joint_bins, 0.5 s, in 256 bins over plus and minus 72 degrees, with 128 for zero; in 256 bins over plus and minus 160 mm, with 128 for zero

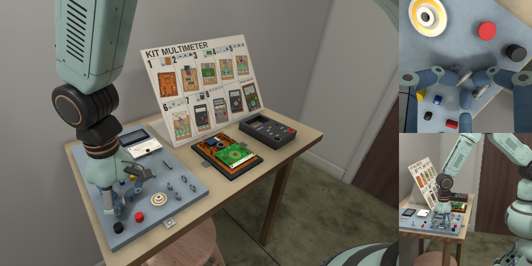R joints -31 42 105 -8 28 -59, 402 260 3, 0 0 -100, -12 99 0, 22, tips 0 -19 132, 16 10 132, -16 9 133. Torso joints 290. Camera 33 255 399, 73 -40 -55, -49 -87 -1

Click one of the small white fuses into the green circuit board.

128 129 128 128 128 128 37 128 130 128 126 127 128 129 127 128 128
